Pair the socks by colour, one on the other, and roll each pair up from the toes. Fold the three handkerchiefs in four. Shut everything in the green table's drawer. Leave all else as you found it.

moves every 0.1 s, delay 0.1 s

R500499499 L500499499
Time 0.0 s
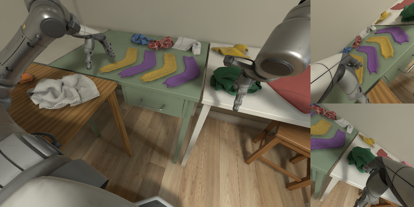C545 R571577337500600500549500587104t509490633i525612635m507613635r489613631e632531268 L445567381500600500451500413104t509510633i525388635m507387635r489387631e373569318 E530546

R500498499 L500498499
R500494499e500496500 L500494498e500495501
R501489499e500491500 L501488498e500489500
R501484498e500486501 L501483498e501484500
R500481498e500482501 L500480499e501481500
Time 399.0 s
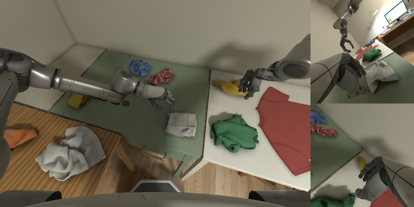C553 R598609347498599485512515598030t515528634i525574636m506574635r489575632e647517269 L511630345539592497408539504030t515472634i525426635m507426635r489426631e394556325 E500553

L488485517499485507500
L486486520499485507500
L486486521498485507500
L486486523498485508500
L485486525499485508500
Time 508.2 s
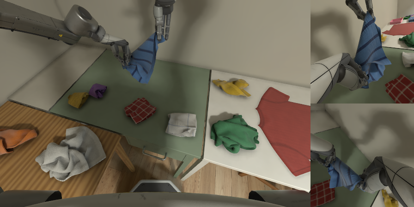C553 R505567384498593462505538593000t518546634i526555636m507552636r489551631e569490321 L464600388516597479421500439000t517457635i525447635m510442636r489449631e392515318 E500553

Rt505538479 Lt506459478
Rt505538479 Lt506460478
Rt505538479 Lt505460478
Rt505538479 Lt506459478
Rt505538479 Lt506459478
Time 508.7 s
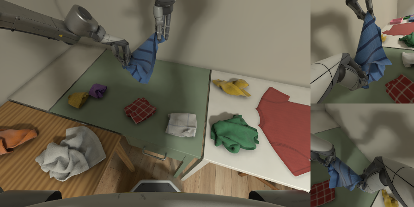C553 R505567384498593463505538593000t518546634i526555636m507552636r489551631e569490321 L464600388516597479421500439000t517457635i525447635m510442636r489449631e393515319 E500553

Rt505538479 Lt506460478
Rt505538479 Lt505460478
Rt505538479 Lt506459478
Rt505538479 Lt506459478
Rt505538479 Lt506460478
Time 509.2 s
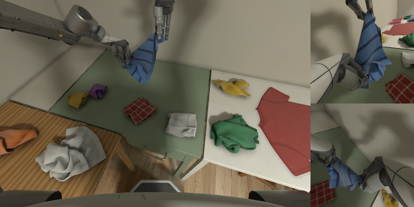C553 R505567384498593463505538593000t518546634i526555636m507552636r489551631e569490321 L464600388516597479421500439000t517457635i525447635m510442636r489449631e393515319 E500553

Rt505538479 Lt505460478
Rt505538479 Lt504467483i495517492m496511494r500496500
Rt505538479 Lt500490494i499498498m497498497r500488501
Rt505538479 Lt498513499i500483501m499488499r500478500
Rt505538479 Lt497520500i500477501m499482500
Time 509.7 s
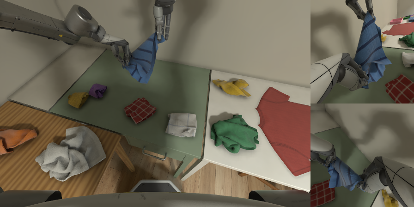C553 R505567384498593463505538593000t518546634i526555636m507552636r489551631e569490321 L464600388516597479421500439000t518456633i526443635m507440635r489441632e393515319 E500553

Rt505538479 Lt496522501i499479499m499483500r500489499
Rt505538479 Lt498510500i499491499m499492500r500494500
Rt505538479 Lt500502500
Rt505538479 Li500501500
Rt505538479 Li500501500m500501500
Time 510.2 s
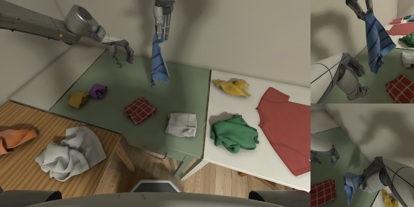C553 R505567384498593463505538593000t518546634i526555636m507552636r489551631e569490321 L464600388516597479421500438037t514476634i525422635m506423635r489423631e393515319 E500553

Rt505538479
Rt505538479
Rt505538479
Rt505538479
Rt505538479
